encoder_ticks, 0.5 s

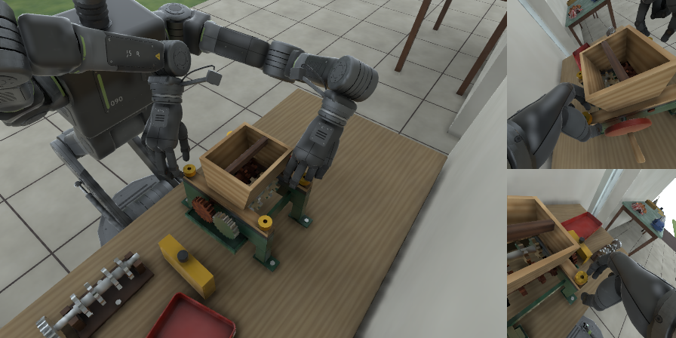R joints 144 11 -111 123 106 -95 167, 381 -77 936, 13 6 -99, 41 -91 0, 36, tips 15 21 124, 24 72 125, 6 73 125, -10 41 66, -22 39 60. L joints 91 20 -53 62 96 -92 -37, 591 71 936, -14 -2 -99, -16 99 1, 36, tips 15 -21 124, 24 -72 125, 6 -72 125, -10 -40 66, -21 -39 59. Torso joints 175. Base. Camera 781 -343 1455, -39 52 -76, 78 62 3
3682,2175,782,3445,3254,970,3950,36,15,21,124,24,72,125,6,73,125,-10,41,66,-22,39,60,3088,2276,1442,2752,3138,1002,1628,36,15,-21,124,24,-72,125,6,-72,125,-10,-40,66,-21,-39,59,175,0,0,2048

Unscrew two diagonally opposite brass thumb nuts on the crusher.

3655,2145,759,3347,3227,972,3882,34,15,21,124,24,67,125,6,73,125,-10,41,67,-21,39,60,3137,2203,1440,2536,3121,984,1504,34,15,-22,124,24,-72,125,6,-68,124,-10,-40,66,-21,-39,59,175,0,-1,2048
